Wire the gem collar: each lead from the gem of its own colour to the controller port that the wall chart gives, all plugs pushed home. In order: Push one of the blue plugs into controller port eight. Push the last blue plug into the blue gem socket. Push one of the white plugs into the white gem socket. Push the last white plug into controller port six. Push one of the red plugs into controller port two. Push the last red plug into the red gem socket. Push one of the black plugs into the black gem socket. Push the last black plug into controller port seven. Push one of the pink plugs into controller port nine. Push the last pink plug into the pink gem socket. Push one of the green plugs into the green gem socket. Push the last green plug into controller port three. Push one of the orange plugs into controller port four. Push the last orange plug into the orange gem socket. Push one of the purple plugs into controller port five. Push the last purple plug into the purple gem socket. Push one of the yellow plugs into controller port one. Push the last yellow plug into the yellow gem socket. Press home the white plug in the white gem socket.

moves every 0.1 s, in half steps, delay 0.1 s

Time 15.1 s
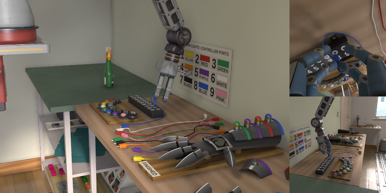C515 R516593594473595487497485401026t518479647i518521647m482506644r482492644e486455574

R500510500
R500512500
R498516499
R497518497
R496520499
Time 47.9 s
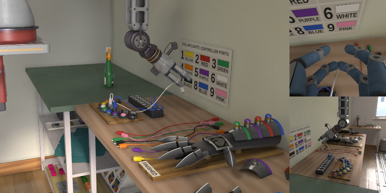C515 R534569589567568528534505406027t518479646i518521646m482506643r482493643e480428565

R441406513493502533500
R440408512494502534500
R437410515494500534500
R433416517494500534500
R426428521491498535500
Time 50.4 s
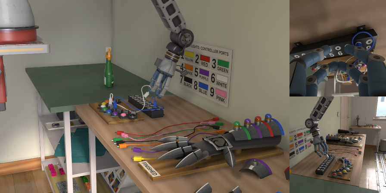C515 R510592608458591493516500401027t518479646i518521646m482506643r482493643e485462578

hold
hold
hold
R503482503
R508466507504502495500
R515466513510504485500
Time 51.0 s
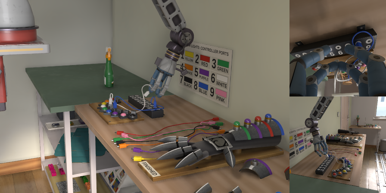C515 R511588609460591495516501401027t518479646i518521646m482506643r482493643e485459577

R521480515515506476500
R524492518516508472500
R523498517516508469500
R520502517517508467500
R518504516516508466500
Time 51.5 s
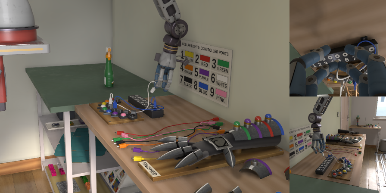C515 R517586613484598510511512401027t518479646i518521646m482506643r482493643e482447576

R517506514513506466500
R514508515511506465500
R514506515510506464500
R512508513507504464500
R511508515506502463500
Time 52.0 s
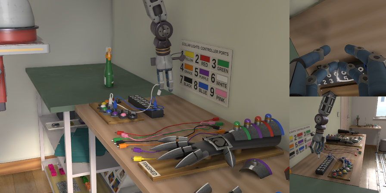C515 R522588617516597519511517402027t518479646i518521646m482506643r482493643e478442579

R511510515504502461500
R511510515504502461500
R510512513503502463500
R507512514501500462500
R510512513501500462500
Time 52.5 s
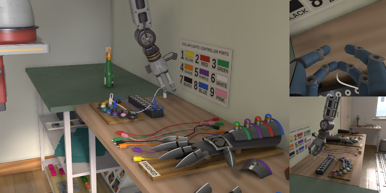C515 R526590621548585521515515402027t518479646i518521646m482506643r482493643e473447587

R508516512500500463500
R508518512498500462500
R504520514498498462500
R504522511498498462500
R501526508498500462500
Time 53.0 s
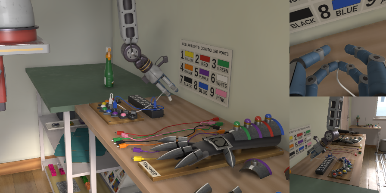C515 R529595624573565520520508402027t518479646i518521646m482506643r482493643e469461596

R499530507497500463500
R499530504497500466500
R499528504499500470500
R497528503500500482500
R499526502501500490500
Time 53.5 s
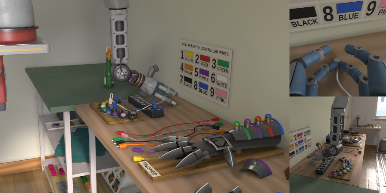C515 R529601625588544519522500402027t518479646i518521646m482506643r482493643e465480602

hold
R500506500
hold
hold
hold
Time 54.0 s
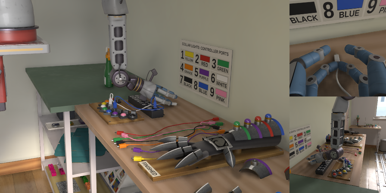C515 R529603625589542520521500402027t518479646i518521646m482506643r482493643e464483602

hold
Rt500502501i500497501m500508504r500493504
Rt500504501i500496501
Rt500504500i500495500m500507503
Rm500506501r500494501
hold
Rt500501500
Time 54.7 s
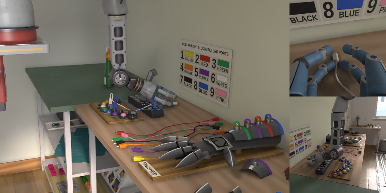C515 R529603625589542519521500402018t518483646i518517647m482514646r482486647e464483602

R498494499
R496486499
R493478499
R493474499
R494476498
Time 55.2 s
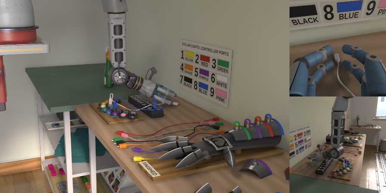C515 R528600625589542520522500402017t518484646i518516647m482516647r482484647e464478602

R496482499
R497490500
hold
hold
hold
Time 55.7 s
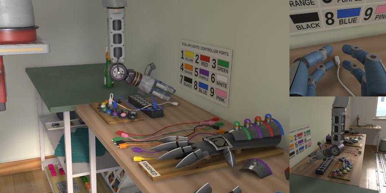C515 R527597624589542519521500402017t518484646i518516647m482516647r482484647e464476602

R501498498499496502500
R501498498497490503500
R504500498499484504500
R505504497499480507500
R505504497499480507500
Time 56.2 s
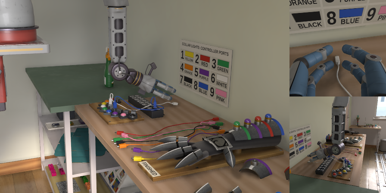C515 R527597624586545526529500404017t518484647i518516647m482516647r482484647e467474599

R504504498498482506500
R501504498497486503500
R501504498499490502500
R500502500
hold
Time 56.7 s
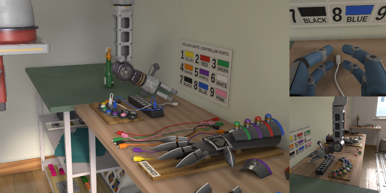C515 R528598624580548536541500409017t518484647i518516647m482516647r482484647e472473595

hold
R504510501i500499500m500499500r500501500
R509520505t500504499i500493498m500493498r500507498
R510528506500502500500t500501500i500499500m500499500r500502500
R509528505t500502499i500496499m500497499r500504499
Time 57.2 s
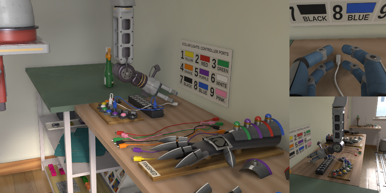C515 R529601625580548536541500409011t518486646i518513646m482513646r482487646e472477595

R507524504t500500501i500501501m500501501r500498501
R506516502m500501501
hold
Ri500501500
hold
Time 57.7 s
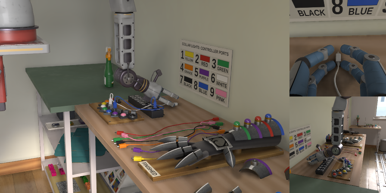C515 R530605625580548536541500409012t518486647i518513647m482513646r482487646e472480595

hold
R498504499m500502501r500498501
R498502499499502502500
Rr500497501
hold
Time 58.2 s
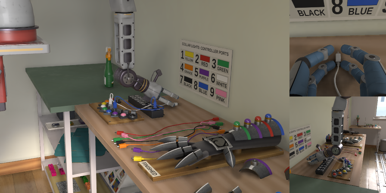C515 R530604625580548535540500408012t518486647i518514647m482513646r482487647e472480595

Rm500502501
hold
Rt500493500i500507500m500491498r500509498
Rm500484493r500516493
hold
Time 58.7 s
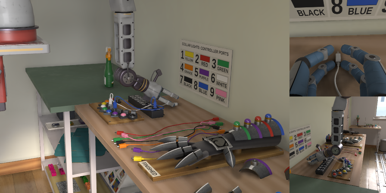C515 R530605625580549535540500408019t518482647i518517646m482510646r482490646e472480595

R498502499m500490494
Rm500490495r500510495
hold
Rm499491496
Rm499491496
Rm499491496r500509496
Rm499491496
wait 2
R498480499
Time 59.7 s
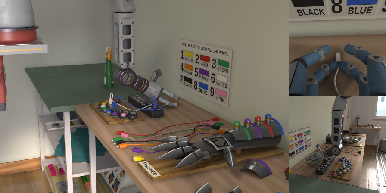C515 R530605625580549535540500408026t518479647i518521647m482508645r482492645e472480595

R495456496499500504500
R490424494500500513500
R484404489497502521500
R475390486497504529500
R466390484495504533500
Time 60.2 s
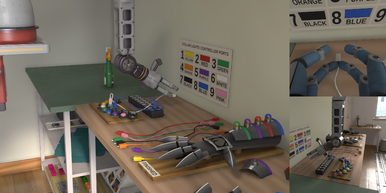C515 R527588623575557533539503408026t518479647i518521647m482508645r482492645e471454593

R460390482496504536500
R459392481496504539500
R457392479497506540500
R454394477497506540500
R451396474497506540500
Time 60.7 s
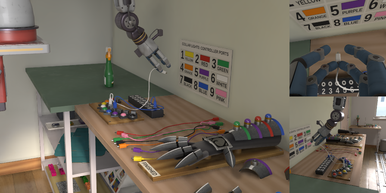C515 R516561618553579529532513406026t518479647i518521647m482508645r482492645e461417579

R451400471497506540500
R449408464496508539500
R450424457495508540500
R455458451492508540500
R463494448487508539500
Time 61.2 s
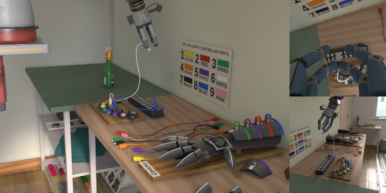C515 R502538609525594524520520404026t518479647i518521647m482508645r482492645e450396562

R475532458486508538500
R488558471486508538500
R499576483486508538500
R502580489484508537500
R505586497484506537500
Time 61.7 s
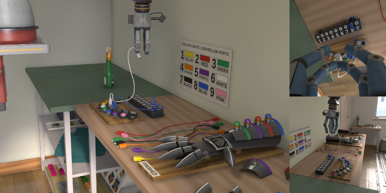C515 R496550600493599512507513401026t518479647i518521647m482508645r482492645e464408565

R513592503487506536500
R526598509489506535500
R543598518491504532500
R563584531495504525500
R575568535498504517500
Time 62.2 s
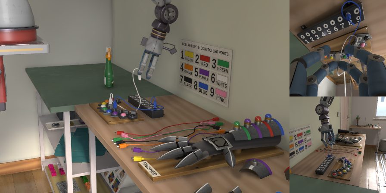C515 R502575603463593503500503400026t518479647i518521647m482508645r482492645e482441572

R555564528497502513500
R525570514497502513500
R503558503498500509500
R496538499499500504500
R494516500499500502500
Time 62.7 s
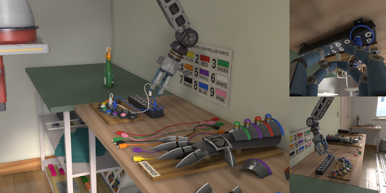C515 R511591607452588501499500400026t518479647i518521647m482508645r482492645e488464574

R499506502
hold
hold
R500504497501500496500
R500510497502500491500
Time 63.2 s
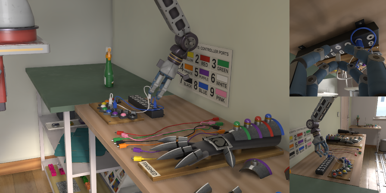C515 R510593607452588501498500400026t518479647i518521647m482508645r482492645e488465574

R500512500
R500512500
R500512500
R500510500
R500510500
